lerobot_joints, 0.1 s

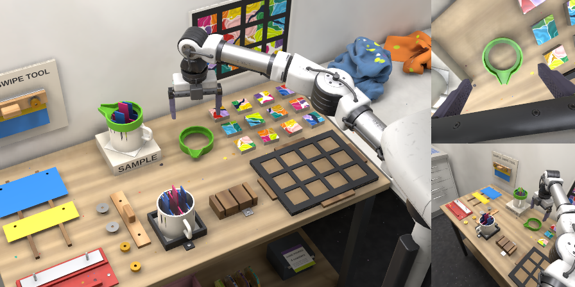R joints -7 98 -92 44 -83 95 -117, 840 334 941, 0 -1 -100, -20 -98 1, 110. Torso joints 600. Camera -417 731 2061, 69 -25 -68, -34 -94 1
{"j1.pos": -6.9, "j2.pos": 98.2, "j3.pos": -91.8, "j4.pos": 44.3, "j5.pos": -83.1, "j6.pos": 95.1, "j7.pos": -117.1, "grip.pos": 100, "t1.pos": 599.7}

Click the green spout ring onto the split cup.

{"j1.pos": -5.3, "j2.pos": 95.0, "j3.pos": -93.1, "j4.pos": 47.8, "j5.pos": -84.6, "j6.pos": 91.2, "j7.pos": -115.3, "grip.pos": 100, "t1.pos": 599.8}
